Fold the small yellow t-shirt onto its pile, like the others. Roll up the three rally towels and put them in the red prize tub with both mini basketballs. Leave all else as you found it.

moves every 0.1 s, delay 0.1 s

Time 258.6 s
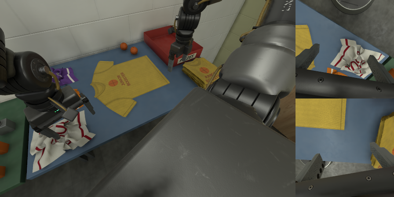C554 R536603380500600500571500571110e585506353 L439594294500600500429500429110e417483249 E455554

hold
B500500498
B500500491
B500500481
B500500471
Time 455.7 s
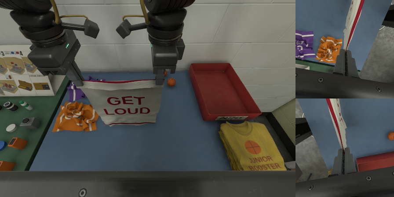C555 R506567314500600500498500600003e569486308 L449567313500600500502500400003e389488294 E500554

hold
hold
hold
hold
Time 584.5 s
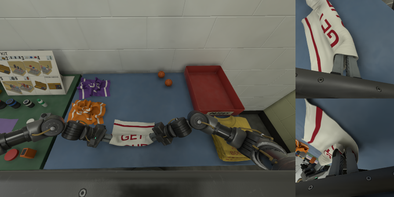C555 R499673305431572498558555440009e604625282 L452673304570572502445555437007e357599269 E500554

hold
R500500500500500500504
hold
hold
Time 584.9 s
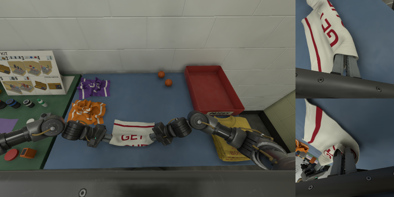C555 R499673305431572498558555440008e604625282 L452673304570572502445555437007e357599269 E500554

hold
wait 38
R501499500501499500500 L499499499501501501500
R506495500503497500500 L495496499503503501500
R510492500505494499500 L491492500505505501500
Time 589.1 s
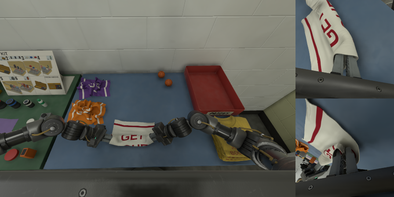C555 R500673305431572498559556441008e605624282 L451673304569572502443555439007e356599269 E500554

R512490500507493499500 L488490500507507501500
R513488500508491499500 L487488499508509501500
R516485500512487500500 L484484499512513501500
R518481501516483500500 L481481500516517501500
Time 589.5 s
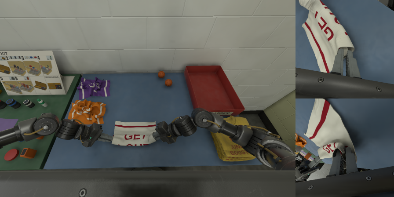C555 R505668305432573498566561457008e610620284 L446668304568573502436561453007e353593267 E500554

R520480500518481500500 L480479499518520501500
R518480500517482500500 L483481499517518501500
R511488500511488501500 L489487500511512500500
R504495501
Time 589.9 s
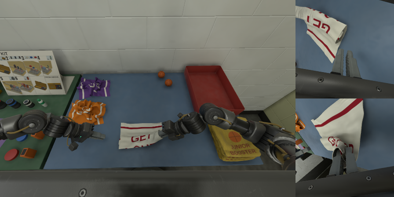C554 R512661306432573499573567487008e616615285 L439661304568573502428567484007e348586265 E500554

hold
hold
R500500500
hold
hold
